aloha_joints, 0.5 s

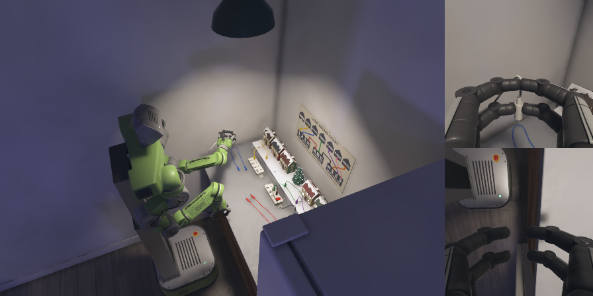R joints -11 -65 77 100 57 -144 68, 292 -157 48, 0 0 -100, 100 0 0, 20, tips 19 -18 131, 18 18 131, -18 19 131, -18 -19 131. L joints -27 -36 81 67 64 103 -55, 524 249 285, 55 83 -8, 83 -56 0, 0, tips 19 6 131, 18 -5 131, -18 -10 130, -18 11 129. Torso joints 687. Base. Camera 77 -1041 1532, 21 67 -71, 93 -36 -7
[-0.475, -0.630, 1.416, 1.174, 1.123, 1.806, -0.966, 0.00, 0.019, 0.006, 0.131, 0.018, -0.005, 0.131, -0.018, -0.010, 0.130, -0.018, 0.011, 0.129, -0.192, -1.134, 1.336, 1.737, 0.993, -2.516, 1.190, 0.16, 0.019, -0.018, 0.131, 0.018, 0.018, 0.131, -0.018, 0.019, 0.131, -0.018, -0.019, 0.131, 0.687, 0.000, 0.000, 0.000]

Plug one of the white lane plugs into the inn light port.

[-0.225, -0.512, 1.239, 1.094, 1.719, 0.982, -0.724, 0.00, 0.018, -0.013, 0.114, 0.018, 0.023, 0.105, -0.018, 0.016, 0.108, -0.018, -0.015, 0.109, -0.192, -1.134, 1.337, 1.736, 0.993, -2.516, 1.191, 0.16, 0.019, -0.018, 0.131, 0.018, 0.018, 0.131, -0.018, 0.019, 0.131, -0.018, -0.019, 0.130, 0.686, 0.000, 0.000, 0.000]
